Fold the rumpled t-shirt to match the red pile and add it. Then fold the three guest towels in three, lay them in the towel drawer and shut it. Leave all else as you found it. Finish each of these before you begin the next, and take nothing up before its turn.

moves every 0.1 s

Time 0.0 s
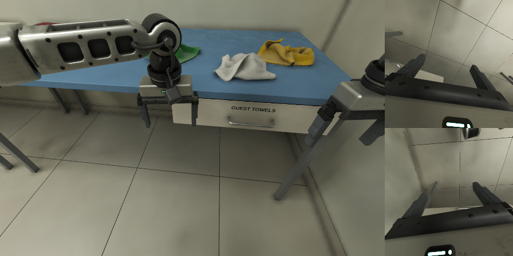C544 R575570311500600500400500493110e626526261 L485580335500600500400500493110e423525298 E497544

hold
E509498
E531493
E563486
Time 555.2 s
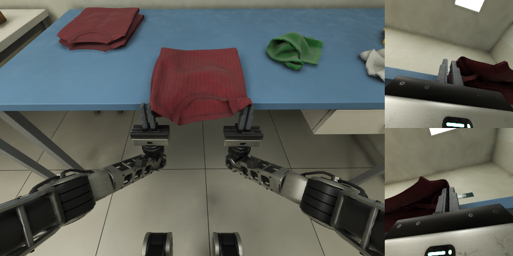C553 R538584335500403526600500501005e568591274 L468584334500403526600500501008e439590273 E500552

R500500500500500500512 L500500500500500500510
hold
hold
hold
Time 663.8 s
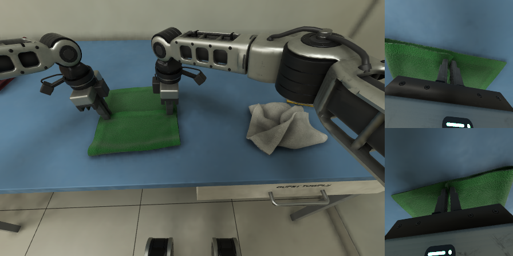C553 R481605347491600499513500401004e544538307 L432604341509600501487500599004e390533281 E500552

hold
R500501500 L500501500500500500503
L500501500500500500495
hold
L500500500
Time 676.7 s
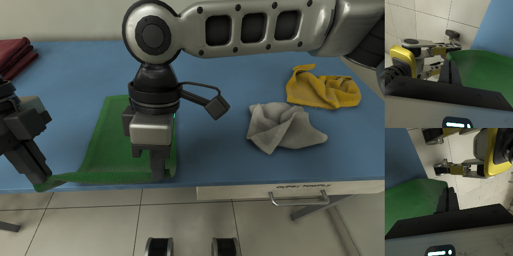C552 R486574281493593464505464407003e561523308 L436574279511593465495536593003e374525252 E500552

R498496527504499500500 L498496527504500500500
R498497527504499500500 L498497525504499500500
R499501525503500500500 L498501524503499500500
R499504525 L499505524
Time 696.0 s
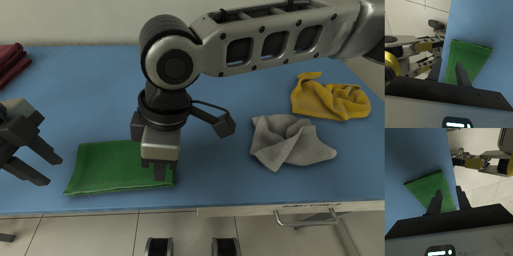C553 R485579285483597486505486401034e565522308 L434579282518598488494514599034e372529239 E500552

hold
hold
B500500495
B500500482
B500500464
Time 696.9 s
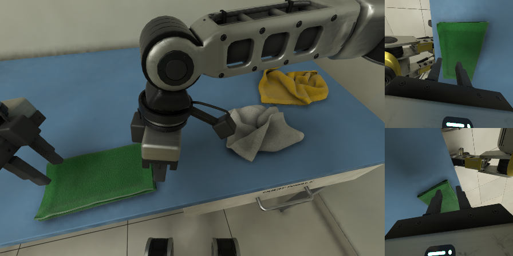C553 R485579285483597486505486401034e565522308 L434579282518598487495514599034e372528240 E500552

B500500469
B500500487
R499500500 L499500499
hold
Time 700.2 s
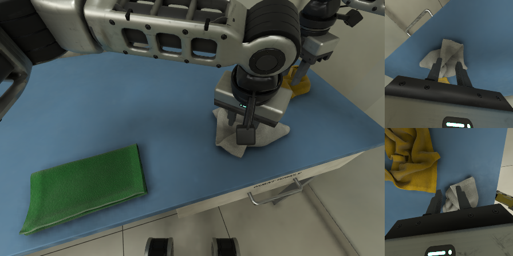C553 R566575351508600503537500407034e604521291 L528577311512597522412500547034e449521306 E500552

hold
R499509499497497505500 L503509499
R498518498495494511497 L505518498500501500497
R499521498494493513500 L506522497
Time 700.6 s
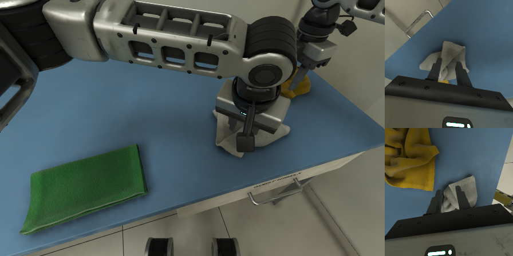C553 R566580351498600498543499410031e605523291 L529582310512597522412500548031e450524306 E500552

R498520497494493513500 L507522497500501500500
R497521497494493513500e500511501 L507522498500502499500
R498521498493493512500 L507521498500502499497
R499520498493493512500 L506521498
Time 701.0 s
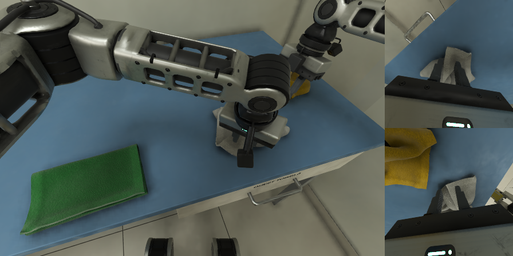C553 R565590350480597486553499415031e605529291 L532592309513597522413501550028e453529306 E500552

R498519498494493512500 L506520498e507506499
R499511498497496507500 L504512498e506504499
R500503499 Le500501500
L499500500500501500500
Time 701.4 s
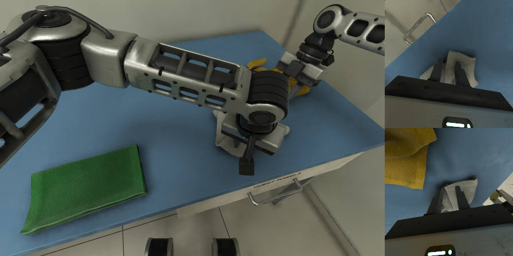C553 R565594349472594481557500418031e604533292 L533596309513597522413501550028e456531306 E500552

R500500500500500500500
hold
R499502499 L500501500
R496512498 L501512501
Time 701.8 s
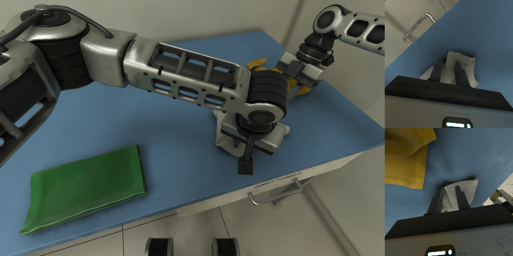C553 R564594349472594481557500418031e604534292 L533597309513597522414500550028e455531306 E500552

R493522496 L501523501
R494520496 L501519501
R496511498 L500510500
R497506499 L500506499
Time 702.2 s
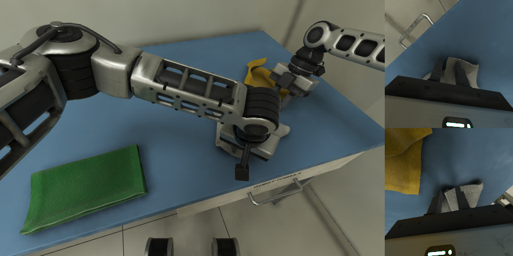C553 R562602347472594480557500418031e603537292 L534604309513597522414500550028e456536305 E500552

R498506499 L500505500
L500503500
hold
R500500500
hold
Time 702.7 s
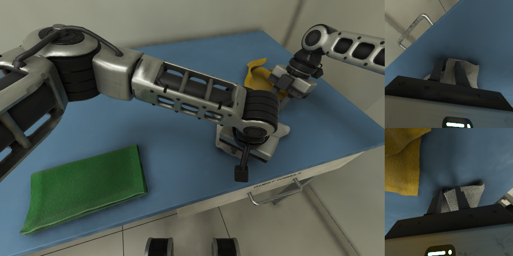C553 R562603347472594481557500418031e603538292 L534605309513597522414500550028e456536305 E500552

R500500500500500500494 L500501500500500500495
L499501501
R500500499500500500492 L499501501500500500495
L498501501
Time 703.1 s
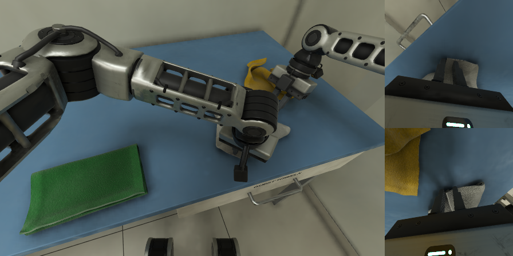C553 R561603347472594481557500418019e603538292 L533605309513597522414500551018e456536305 E500552

R501500500500500500494 L498501501500500500495
L497501502
R500500500500500500496 L497501502500500500495
L498501502
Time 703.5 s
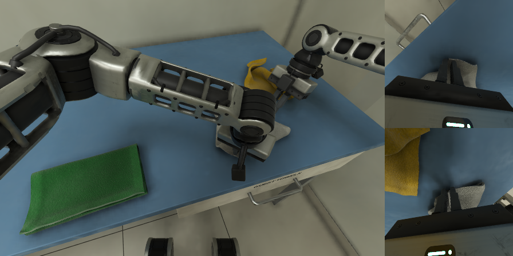C553 R562603347472594481557500418009e603538292 L532605310513597522414500551009e455536305 E500552

L498501502
R501500500
hold
L499501501
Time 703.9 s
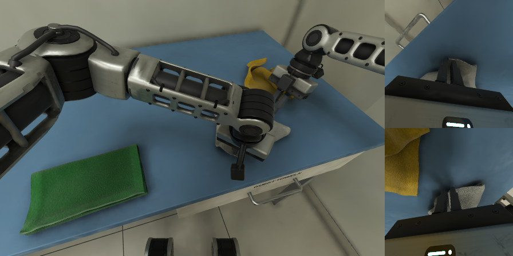C553 R562603347472594481557500418009e603538292 L532605310513597522414500551009e455536305 E500552

R500500500500500500497 L499501501500499500497
hold
L499500501
R500500500500500500504
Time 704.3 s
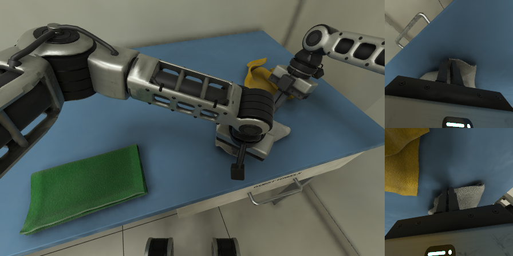C553 R562603347472594481557500418004e603538292 L532605310513597522413500550008e455536305 E500552

hold
R500500500500500500497
hold
R500500500500500500505
R500500500500500500495
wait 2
R500499500
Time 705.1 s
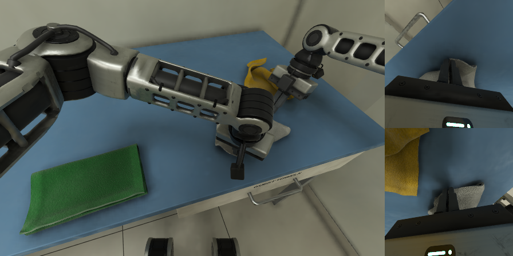C553 R562603347472594481557500418003e604538292 L532605310513597522413500550004e454536305 E500552

hold
hold
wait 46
R500499500 L500499500
R500492499 L500492501
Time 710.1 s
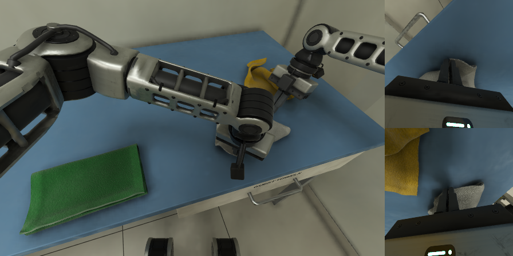C553 R562602347472594481557500418003e604538292 L532605310513597522413500550004e454536305 E500552

R501484498 L500486502
R502481498 L501482501
R502482498e503489499 L501483501
R501489498 L501490501
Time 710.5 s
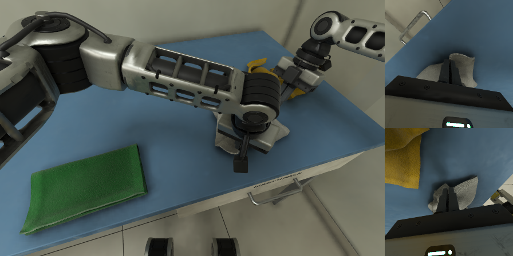C553 R562595346472594481557500418003e605534290 L532598311513597522413500550003e454533306 E500552

hold
hold
L500500500
R499498500 L498497500500501500500
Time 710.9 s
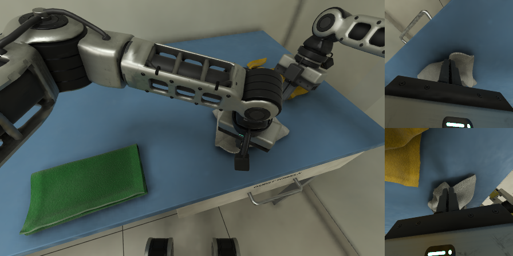C553 R563594346472594481557500418003e606533290 L532597311513597522413500550003e454532306 E500552

R496486502503498501500 L492484503502506503500
R492472503507495501500 L486469505504511505500
R491466503509494501500 L483462505504512506500e488470500
R490466503509495501500 L482462505504512507500
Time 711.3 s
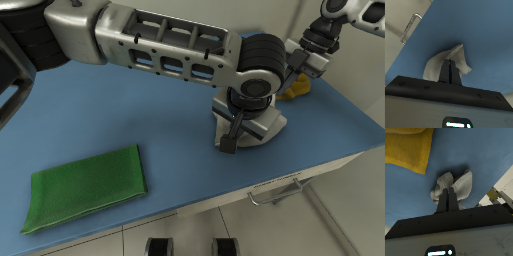C553 R559582347472595489563509423003e607530289 L526583313510596526423491563003e450524306 E500552

R490467503509495501500 L483462506504513507500
R490467503509495502500 L482463506504512507500
R487469504510499504500 L479467508507509508500
R485471504511504505500e507489492 L476470510509506509500
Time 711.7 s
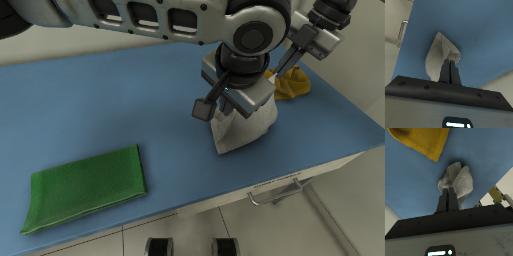C553 R554568348468595502564523427003e609525287 L517568316503594533436476573002e444513304 E500552

R484471503512507506500 L475472511510505509495
R483471503512507507500 L475472511510505509500
R483471503512507507500 L475471511510505509500
R487478503509505505500 L481478509508504507500
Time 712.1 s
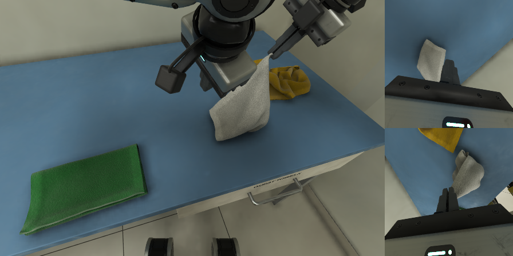C553 R547555349460589522553542427002e613522283 L506555320494588547446458573000e438503301 E500552

L492490504
R499499501501501501500
hold
hold
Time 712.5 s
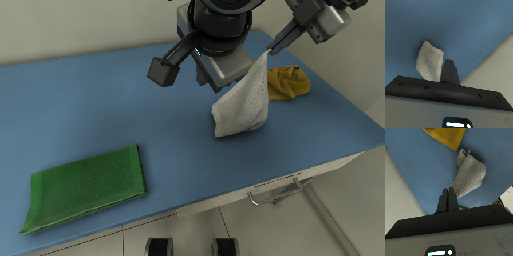C553 R546554350459588525552544427002e613522282 L505554321493587548447456572000e437502300 E500552

L500500500
hold
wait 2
R499498501 L499500501501500500510
R495488504503498503500 L494499504503501499500
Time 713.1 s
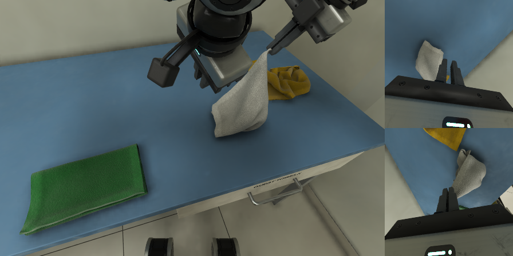C553 R545553350459588525552545427002e613521282 L504554321493587549447455572010e437502300 E500552

R490478506505497505500 L488497508504502499510
R488474507506497506500 L485497510505503499500
R488473508506496506500 L485497510506503498510
R488473508506496506500 L485497510506502498500
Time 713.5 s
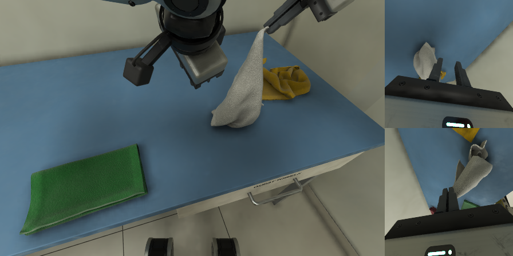C553 R540542353450581529551555434002e612520284 L498552325497582557449450570030e429502299 E500552

R488473508507496507500 L485497510506502499510
R488473508507496507500 L485497510506502499500
R488473508506496506500e494493505 L486497510506502499510
R488473508506496506500e493492506 L486497510506503498500
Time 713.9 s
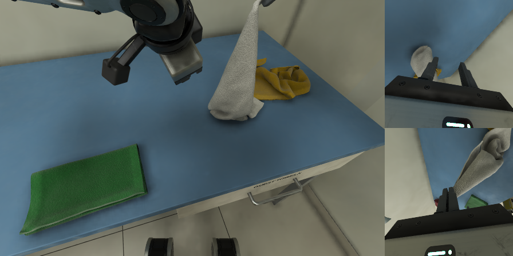C553 R535529357440573533549566443002e609518286 L491551330501577564450445567050e420503297 E500552

R489474508506497506500e494495505 L486497510505502497500
R490476508506498506500 L491498510503501492500
R491478509505499505500 L496499509502500487500
R491480509505500505500 L497499508501500484500
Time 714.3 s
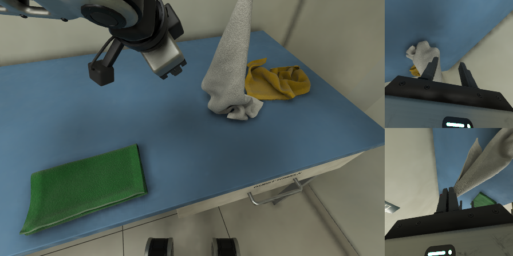C553 R530519360433565537545574450002e606516288 L488550334513573568443449565050e410507293 E500552

R491480508505500505500 L498499508500500483500
R492480508505500504500 L498499509500500484500
R492480508505500504500 L498499508501500484500e478514488
R492480509505500505500 L498498508501500483500
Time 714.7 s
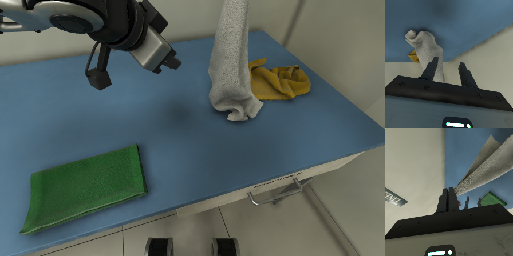C553 R527510364429557542539581456002e603515290 L487550337530566568432465564050e400514288 E500552

R492480509505500505500 L498498508500500483500
R492481508505500505500 L498498509500500484500
R492480508505500505500e494493503 L497498509501500484500
R492480509505500505500 L497498509501500483500
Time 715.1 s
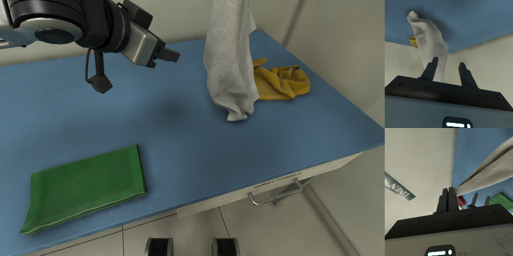C553 R523501368425549545533586462002e600513292 L486549341546556569425482564050e392522283 E500552

R492479508505500504500 L497498508500500483500
R492480508505500504500 L497498508500500484500
R493481508504500504500 L497498508501500485500
R495489505503500503500 L498498505501500491500
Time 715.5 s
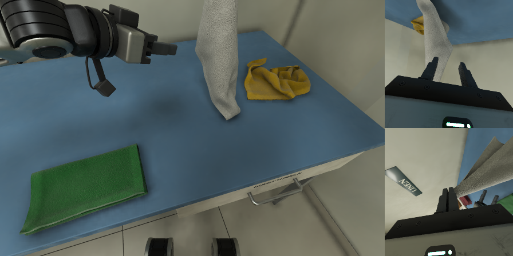C553 R519493371422541548528590468002e596511295 L484548345558543569423499564050e387529277 E500552

hold
R501500500
hold
hold
